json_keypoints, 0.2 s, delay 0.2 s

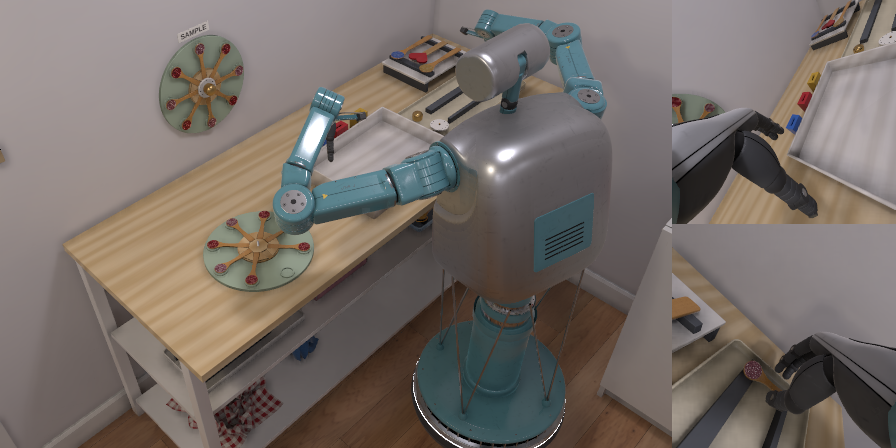R 672 -462 861, 0 0 -100, 28 -96 0, 29, tips 15 25 125, 24 69 126, 6 69 125. L 456 305 972, 0 0 -100, -97 26 0, 96, tips 15 12 123, 21 -106 124, 4 -106 125. Base. Camera -898 1020 2120, 64 -35 -68, -50 -87 -2
{"right": {"points": [672.8, -461.5, 980.7, 665.4, -438.4, 860.6, 679.4, -485.7, 860.8], "thumb": [15.2, 24.8, 124.5], "index": [23.7, 68.8, 125.7], "middle": [6.3, 69.3, 125.2]}, "left": {"points": [456.9, 305.1, 1091.7, 400.4, 319.7, 971.9, 512.6, 289.9, 971.6], "thumb": [15.2, 12.0, 123.1], "index": [21.2, -105.7, 124.2], "middle": [4.1, -106.2, 125.3]}, "base": [0.0, 0.0, 0.000]}

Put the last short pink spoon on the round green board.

{"right": {"points": [670.1, -466.9, 958.4, 665.5, -452.0, 838.3, 674.0, -482.9, 838.5], "thumb": [15.2, 32.7, 124.5], "index": [23.6, 58.2, 125.7], "middle": [6.3, 60.4, 125.1]}, "left": {"points": [456.9, 304.9, 1091.7, 400.5, 319.5, 971.9, 512.6, 289.8, 971.6]}, "base": [0.0, 0.2, 0.000]}
